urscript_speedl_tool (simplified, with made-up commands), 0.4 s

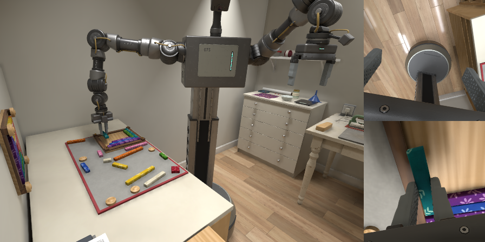R -459 482 1070, 0 100 0, 77 0 64, 19. L 432 94 664, 0 100 0, -99 0 -12, 110. Base. Camera 562, 1 35 94, 100 -3 0

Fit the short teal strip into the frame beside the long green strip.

right: speedl(in_tool([-0.001, 0.204, 0.007, 0.01, 0.01, 0.02]), a=5)
right: rq_move(255)
left: speedl(in_tool([0.000, 0.000, 0.000, 0.00, 0.00, 0.00]), a=5)
left: rq_move(0)
set_base([0.000, 0.000, 0.000])
